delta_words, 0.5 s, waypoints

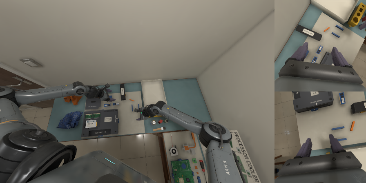R 7 847 112, -47 88 -4, -8 1 100, 60. L -221 768 272, 42 88 20, 43 0 -91, 80. Base. Head 25 68. Camera 1015, 0 93 37, 100 0 0

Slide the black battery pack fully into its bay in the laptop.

R right 0 tipaway 0 L right 0 B554401497
